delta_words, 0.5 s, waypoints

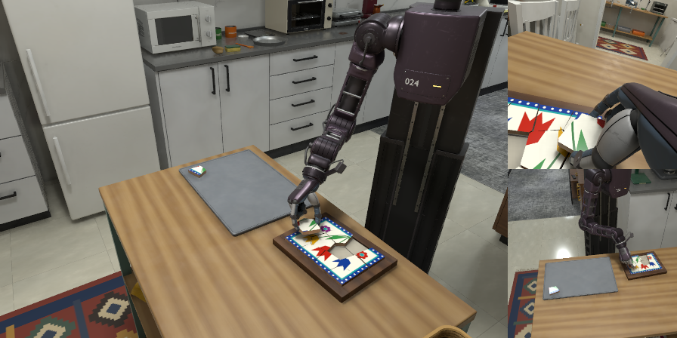R 126 622 786, 18 88 -44, -93 0 -38, 31, tips 13 9 104, 13 68 106, 6 37 54, -8 34 49, -18 33 44. Base. Camera 683, -1 50 87, 100 2 0

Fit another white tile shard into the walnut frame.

R right 74 down 11 near 64 ccw 11 close 15t500510499i501490499m500501499r499501499l500501499 B500500500
